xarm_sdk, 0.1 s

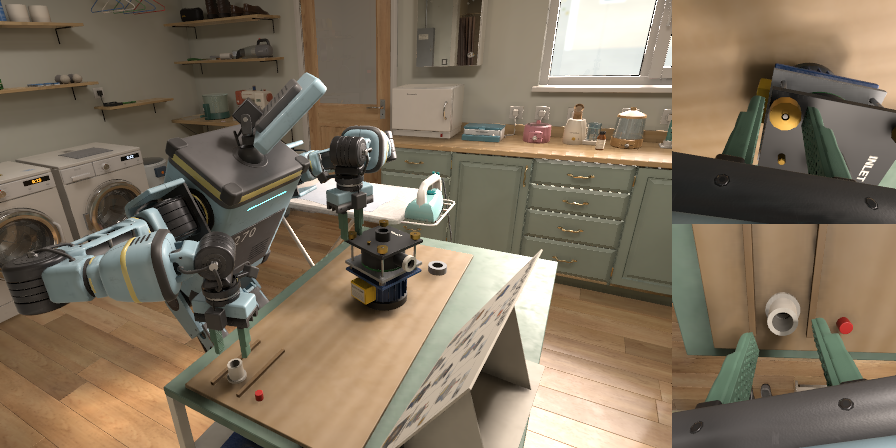R 391 -398 91, 0 0 -100, 96 28 0, 48. L 456 -19 202, 0 1 -100, 38 92 1, 34. Base. Camera 931 -845 633, -49 78 -39, 86 52 -5
right.set_servo_cartesian([390.8, -397.6, 90.7, 179.9, 0.3, 106.0])
right.set_gripper_position(368)
left.set_servo_cartesian([456.4, -18.9, 201.9, 179.4, -0.2, 157.6])
left.set_gripper_position(262)
base.move(0.0, 0.0, 0.0)

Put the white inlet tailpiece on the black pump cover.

right.set_servo_cartesian([390.5, -398.0, 90.6, 179.9, 0.3, 106.0])
left.set_servo_cartesian([458.3, -18.2, 220.4, 179.4, -0.2, 167.8])
base.move(0.0, -0.2, 0.0)
